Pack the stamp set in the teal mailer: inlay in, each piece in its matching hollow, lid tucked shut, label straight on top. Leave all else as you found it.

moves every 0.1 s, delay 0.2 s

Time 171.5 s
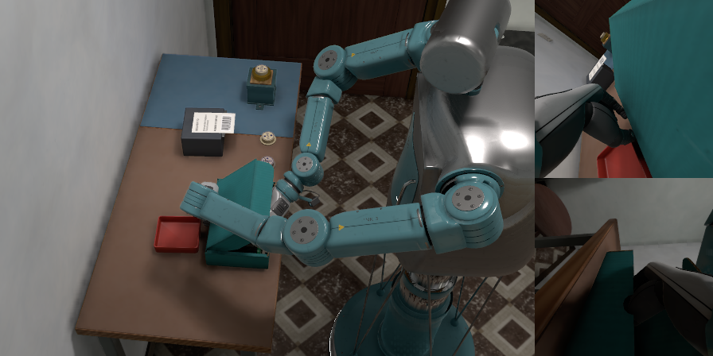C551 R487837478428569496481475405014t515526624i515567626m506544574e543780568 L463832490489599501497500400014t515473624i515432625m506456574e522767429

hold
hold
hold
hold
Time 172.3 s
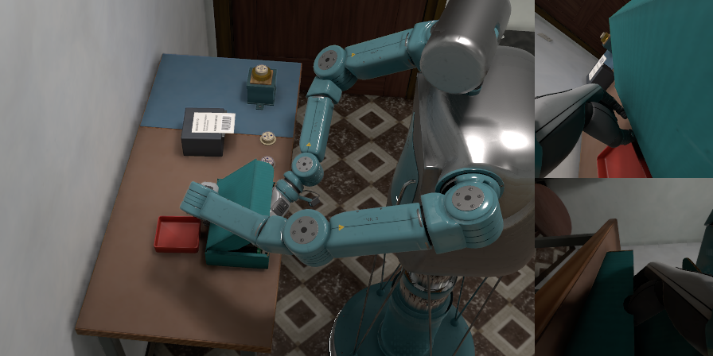C551 R487837478428569496481475405014t515526624i515567626m506544574e543780568 L463832490489599501497500400014t515473624i515432625m506456574e522767429

hold
hold
hold
hold
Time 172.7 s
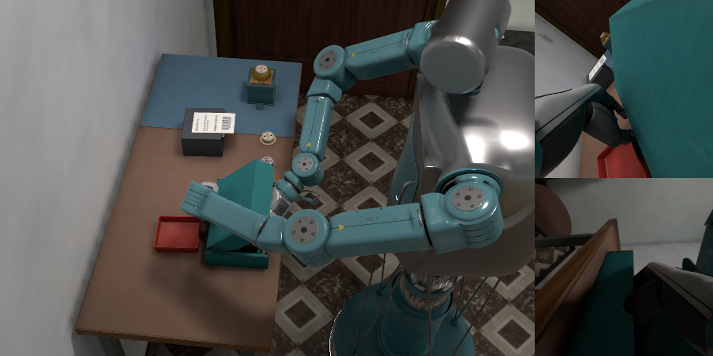C551 R487837478428569496481475405014t515526625i515567626m506544574e543780568 L463832490489599501497500400014t515473624i515432625m506456574e522767429

Rt501498500
hold
hold
hold
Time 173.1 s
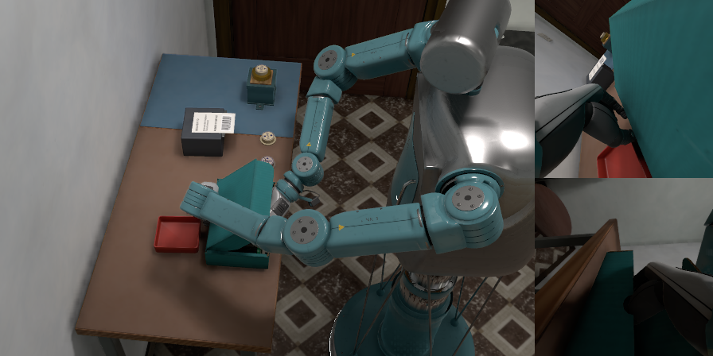C551 R487837478428569496481475405014t515526625i515567626m506544574e543780568 L463832490489599501497500400014t515473624i515432625m506456574e522767429

hold
Rt501499500
hold
hold
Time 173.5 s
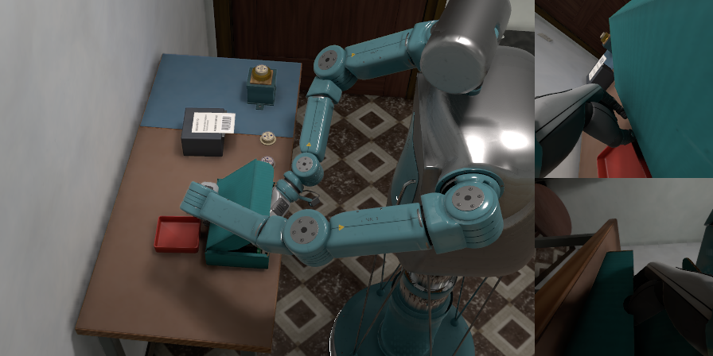C551 R487837478428569496481475405014t515526625i515567626m506544574e543780568 L463832490489599501497500400014t515473624i515432625m506456574e522767429

hold
hold
hold
hold
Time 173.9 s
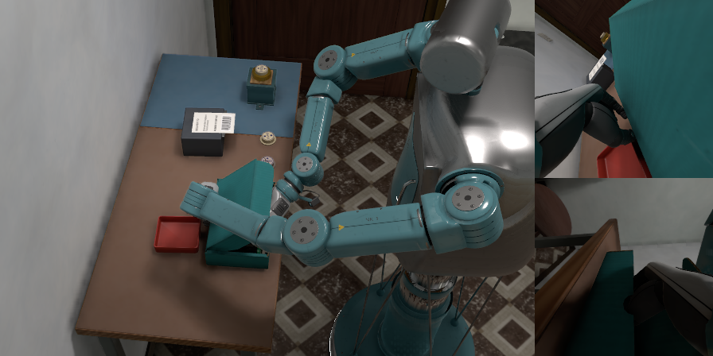C551 R487837478428569496481475405014t515526624i515567626m506544574e543780568 L463832490489599501497500400014t515473624i515432625m506456574e522767429

hold
hold
hold
hold
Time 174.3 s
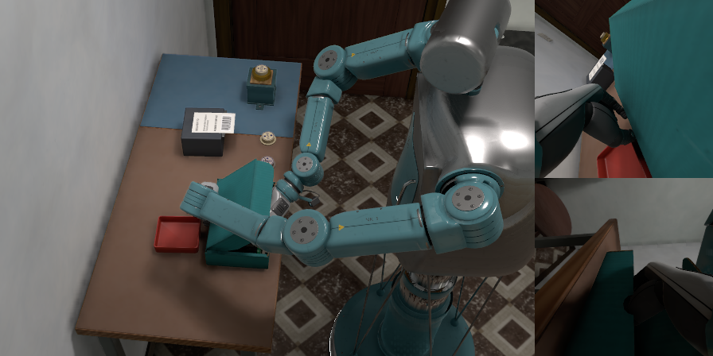C551 R487837478428569496481475405014t515526624i515567626m506544574e543780568 L463832490489599501497500400014t515473624i515432625m506456574e522767429

hold
hold
hold
hold
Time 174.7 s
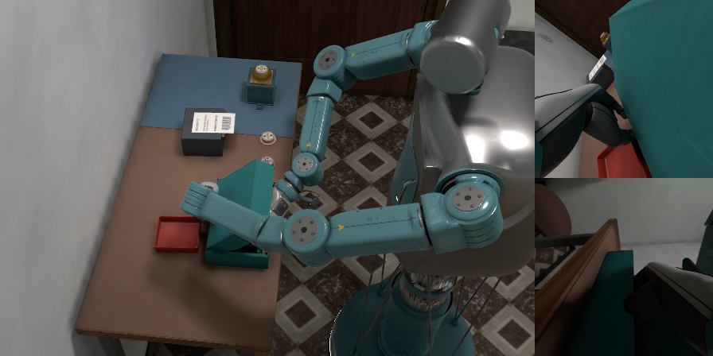C551 R487837478428569496481475405014t515526624i515567626m506544574e543780568 L463832490489599501497500400014t515473624i515432625m506456574e522767429

hold
hold
hold
hold
